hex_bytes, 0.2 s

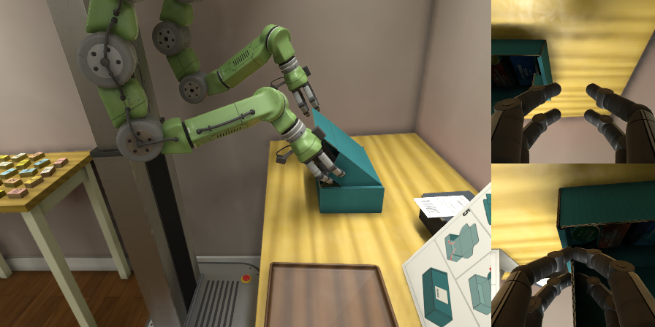R 191 406 703, 62 78 -8, 16 -3 99, 0, tips 19 -5 145, 18 5 145, -18 6 146, -18 -6 146. L 191 316 1011, 43 90 0, 13 -6 99, 30, tips 18 23 147, 18 -23 146, -18 -23 147, -18 23 147. Base. Camera 521, -5 44 89, 99 10 0

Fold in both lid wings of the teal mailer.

7FD801806800800800FEF80080080080080080080080080080080080075F78766A8179607FFC3F800800800800800800800800800800800800800800800
